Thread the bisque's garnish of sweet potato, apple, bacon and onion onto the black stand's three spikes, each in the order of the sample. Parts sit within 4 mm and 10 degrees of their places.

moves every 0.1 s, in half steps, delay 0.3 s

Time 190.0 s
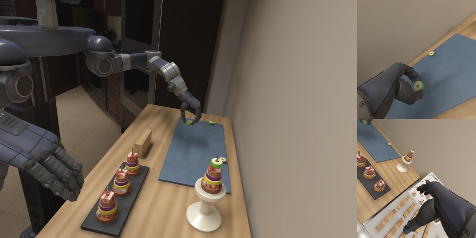C525 R450567315500600501598500517096t515488623i521606624m504606625r487607622l472604602e373569324 L522601463500600500401500515023t515473624i524435625m506434626r490458556l478458551e475550542

L446486404e544488401
L446488404e537490396
L446488404e529488390
L446488404e521490393
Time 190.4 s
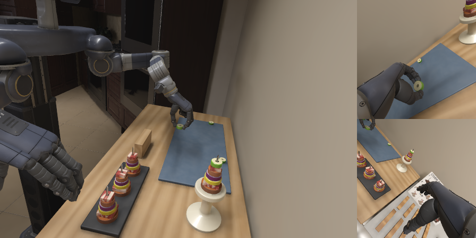C525 R450567315500600501598500517096t515488623i521606624m504606625r487607622l472604602e373569324 L510597442500600500401500515023t515473624i524435625m506434626r490458556l478458551e485547523

L446492406e512494389
L447494407e503496390
L447494407e494496390
L446494404e485498391
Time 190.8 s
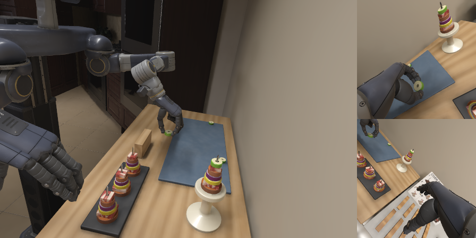C525 R450567315500600501598500517096t515488623i521606624m504606625r487607622l472604602e373569324 L499595420500600500401500515023t515473624i524435625m506434626r490458556l478458551e490544499

L446496404e476500391
L446498406e468506394
L446500406e460502399
L446500406
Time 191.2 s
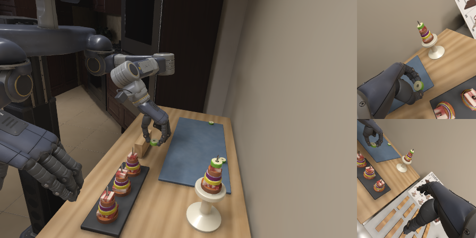C525 R450567315500600501598500517096t515488623i521606624m504606625r487607622l472604602e373569324 L489594402500600500401500515023t515473624i524435625m506434626r490458556l478458551e488544480

L446498404
L447500407
L451504414e433504420
L456506426e434506431
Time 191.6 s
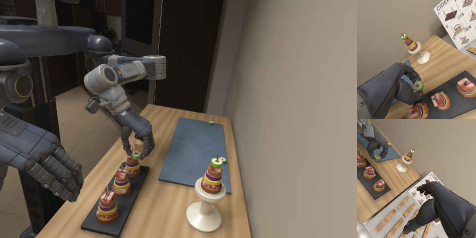C525 R450567315500600501598500517096t515488623i521606624m504606625r487607622l472604602e373569324 L475594378500600501401500515023t515473624i524435625m506434626r490458556l478458551e476545453

L469510447e448506450
L481516470e466508469
L492510488e484510486
hold
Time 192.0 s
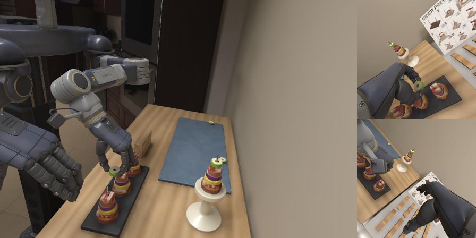C525 R450567315500600501598500517096t515488623i521606624m504606625r487607622l472604602e373569324 L466595361500600501401500515023t515473624i524435625m506434626r490458556l478458551e465546440

hold
hold
hold
hold
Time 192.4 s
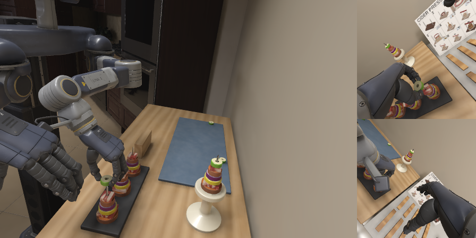C525 R450567315500600501598500517096t515488623i521606624m504606625r487607622l472604602e373569324 L464598357500600500401500515023t515473624i524435625m506434626r490458556l478458551e460547437

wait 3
L498504505
L498512505
L498520505
L498524504
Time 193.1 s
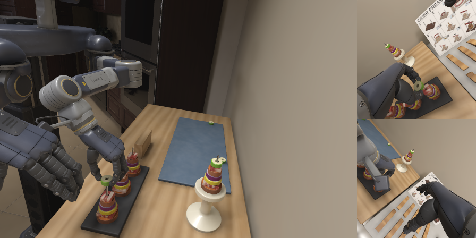C525 R450567315500600501598500517096t515488623i521606624m504606625r487607622l472604602e373569324 L464598357500600500401500515023t515473624i524435625m506434626r490458556l478458551e461547437

L498534504
L498542504
L498532504
L498516504
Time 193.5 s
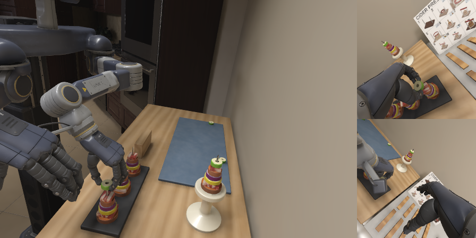C525 R450567315500600501598500517096t515488623i521606624m504606625r487607622l472604602e373569324 L464603357500600500401500515023t515473624i524435625m506434626r490458556l478458551e461549437

hold
hold
hold
L498500504t500496499i500502499m500502499
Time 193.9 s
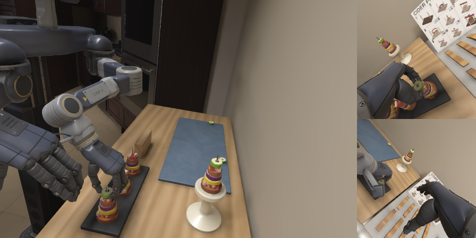C525 R450567315500600501598500517096t515488623i521606624m504606625r487607622l472604602e373569324 L464609357500600500401500515023t515473624i524434625m506434626r490458556l478458551e461553437

Lt501500500i500501500m500501500
L498500504t500502500i500498500m500498500
L498496504t500503500i500497500m500497500
L498484504t499504500i500496500m500496500
L498466504t500505500i500494500m500493500r500501502l500501501e498480499
L500446504t500504500m500495500r501503503l501503503e496466498
L507434510r500501506l501502505
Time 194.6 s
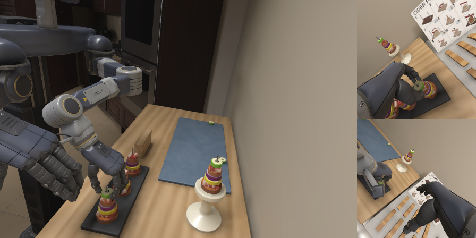C525 R450567315500600501598500517096t515488623i521606624m504606625r487607622l472604602e373569324 L464609357500600500401500515028t516475624i524432625m506432626r490458556l478458551e461553437

L534442531r500501504
L563458554r500500503l500500502
L580480571r500500502l500500503
L585494575r500500502e561492573
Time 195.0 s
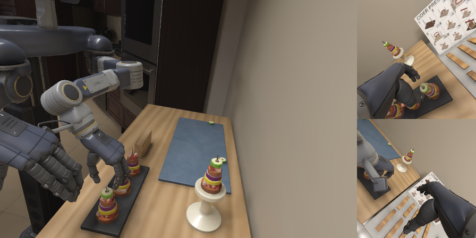C525 R450567315500600501598500517096t515488623i521606624m504606625r487607622l472604602e373569324 L464599358500600500401500515038t515480624i524427625m506426626r490460560l479461554e462548438

L584500572r500500502l500500503e554494575
L582502572r500500502e547498576
L582506572r500500502e542504578
L583508574e537506580
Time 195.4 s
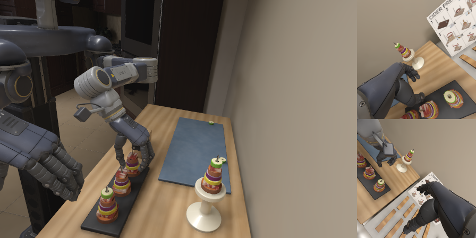C525 R450567315500600501598500517096t515488623i521606624m504606625r487607622l472604602e373569324 L483593373500600500401500515039t515480624i524426625m506426626r490460564l478461558e478544456

L586508573e530506579
L586510573e524506574
L584512572
L582514572
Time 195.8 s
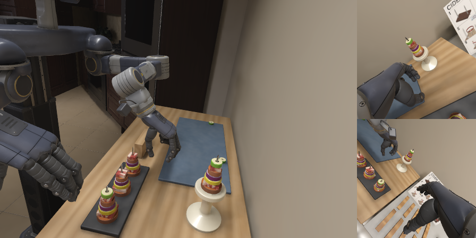C525 R450567315500600501598500517096t515488623i521606624m504606625r487607622l472604602e373569324 L499595386500600500401500515039t515480624i524426625m506426626r490460566l478461559e485545469

L582518572
L582520572e507514558
L582522572e503512556
L582524572e501516551
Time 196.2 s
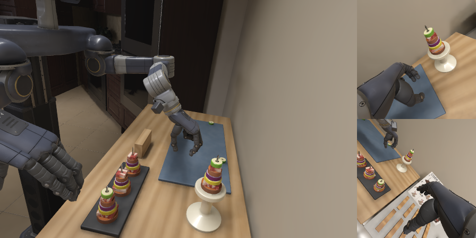C525 R450567315500600501598500517096t515488623i521606624m504606625r487607622l472604602e373569324 L518597401500600500401500515039t515480624i524426625m506426626r490460566l478461559e489547485

L580526571e499520546
L580528571e498522539
L580532571e500526530
L577538567e498526523
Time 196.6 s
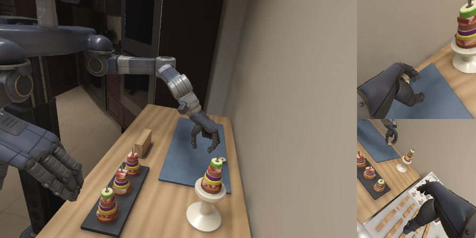C525 R450567315500600501598500517096t515488623i521606624m504606625r487607622l472604602e373569324 L539603417500600500401500515039t515480624i524426625m506426626r490460566l478461559e490551500

L567544561
L554546550
L536542532
L517536516
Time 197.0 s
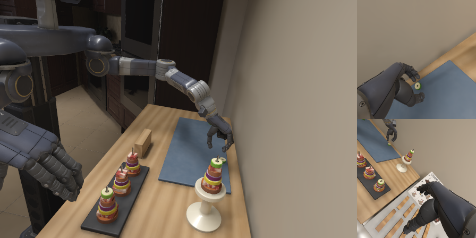C525 R450567315500600501598500517096t515488623i521606624m504606625r487607622l472604602e373569324 L554610430499600500401499515039t515480624i524426625m506426626r490460566l478461559e490555504

L504520506
hold
hold
L496520500t500496500i500505500m500505500
